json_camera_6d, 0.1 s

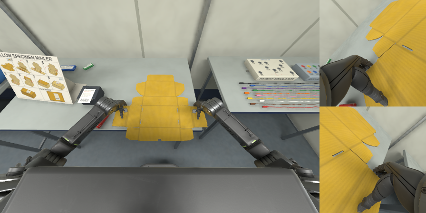R 239 32 710, 0 61 80, 1 -80 61, 81, tips 13 -10 103, 18 90 104, 4 90 105, -11 90 102, -24 88 86. L -235 26 714, 0 60 80, -1 80 -60, 81, tips 13 10 103, 18 -89 104, 3 -90 105, -11 -90 102, -24 -88 86. Base. Head 0 57. Camera 1413, 0 -54 -84
{"right": {"position": [0.239, 0.032, 0.710], "rotation": [-1.000, -0.005, 0.007, 0.008, -0.796, 0.606], "gripper": 0.081, "thumb": [0.013, -0.010, 0.103], "index": [0.018, 0.090, 0.104], "middle": [0.004, 0.090, 0.105], "ring": [-0.011, 0.090, 0.102], "little": [-0.024, 0.088, 0.086]}, "left": {"position": [-0.235, 0.026, 0.714], "rotation": [1.000, 0.010, -0.009, -0.013, 0.796, -0.605], "gripper": 0.081, "thumb": [0.013, 0.010, 0.103], "index": [0.018, -0.089, 0.104], "middle": [0.003, -0.090, 0.105], "ring": [-0.011, -0.090, 0.102], "little": [-0.024, -0.088, 0.086]}, "base": [0.000, 0.000, 0.000], "head": [0.005, 1.003]}

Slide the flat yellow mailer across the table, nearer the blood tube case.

{"right": {"position": [0.239, 0.059, 0.693], "rotation": [-1.000, -0.004, 0.005, 0.006, -0.791, 0.611], "gripper": 0.081, "thumb": [0.013, -0.011, 0.103], "index": [0.017, 0.090, 0.104], "middle": [0.004, 0.089, 0.105], "ring": [-0.011, 0.089, 0.102], "little": [-0.023, 0.088, 0.086]}, "left": {"position": [-0.235, 0.056, 0.696], "rotation": [1.000, 0.006, -0.006, -0.008, 0.791, -0.612], "gripper": 0.081, "thumb": [0.013, 0.010, 0.103], "index": [0.018, -0.089, 0.104], "middle": [0.003, -0.089, 0.105], "ring": [-0.011, -0.090, 0.102], "little": [-0.024, -0.088, 0.086]}, "base": [0.000, 0.000, -0.001], "head": [0.005, 1.003]}
